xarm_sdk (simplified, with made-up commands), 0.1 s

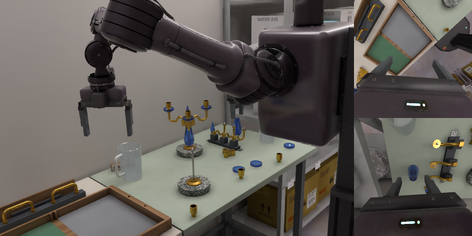R 590 -508 111, 0 0 -100, 0 100 0, 62. L 440 359 318, 0 0 -100, -84 -55 0, 110. Base. Camera -322 910 638, 65 -70 -30, -75 -66 -6
right.set_servo_cartesian([589.9, -508.1, 110.6, 179.9, 0.0, 180.0])
right.set_gripper_position(477)
left.set_servo_cartesian([440.3, 358.5, 317.9, 179.9, 0.1, -56.8])
left.set_gripper_position(850)
base.move(0.0, 0.0, 0.0)

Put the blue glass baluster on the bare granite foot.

right.set_servo_cartesian([590.9, -508.1, 87.4, 179.9, 0.1, 180.0])
left.set_servo_cartesian([440.5, 358.5, 317.8, 179.9, 0.1, -56.8])
